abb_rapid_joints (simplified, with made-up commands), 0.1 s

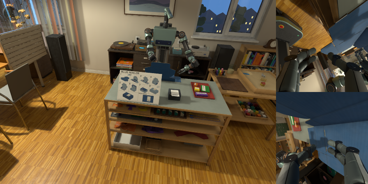R joints 46 -14 55 33 -90 107, 640 55 897, 5 69 -72, -5 -72 -69, 30, tips 0 -24 146, 12 23 147, -12 23 147. L joints 17 30 81 80 -101 146, 492 256 842, -3 -77 -64, 79 -41 46, 30, tips 0 24 146, 12 -23 147, -12 -23 146. Torso joints 675. Base. Camera 2497 37 1754, -83 -13 -54, -18 98 3
T_ROB_R: MoveAbsJ [46.2,-14.3,54.9,32.6,-90.1,106.9], v10, fine, tool0;
T_ROB_R: g_MoveTo 30.0;
T_ROB_R: Set_thumb [0.0,-24.2,145.7];
T_ROB_R: Set_index [11.5,23.1,146.9];
T_ROB_R: Set_middle [-11.5,22.7,146.9];
T_ROB_L: MoveAbsJ [17.3,29.5,80.9,79.7,-100.9,146.4], v10, fine, tool0;
T_ROB_L: g_MoveTo 30.0;
T_ROB_L: Set_thumb [0.0,23.9,145.5];
T_ROB_L: Set_index [11.5,-23.5,146.6];
T_ROB_L: Set_middle [-11.5,-23.0,146.5];
Set_torso [675.5];
Set_base [0.0,0.0,0.0];

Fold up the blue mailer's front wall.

T_ROB_R: MoveAbsJ [45.8,-14.2,55.0,32.5,-89.8,106.6], v20, fine, tool0;
T_ROB_R: g_MoveTo 29.8;
T_ROB_R: Set_thumb [0.0,-24.4,145.7];
T_ROB_R: Set_index [11.5,22.4,147.3];
T_ROB_R: Set_middle [-11.5,23.3,147.0];
T_ROB_L: MoveAbsJ [12.6,29.1,87.5,78.3,-97.2,145.9], v300, fine, tool0;
T_ROB_L: g_MoveTo 30.4;
T_ROB_L: Set_middle [-11.5,-23.2,146.4];
Set_base [0.0,0.2,0.0];
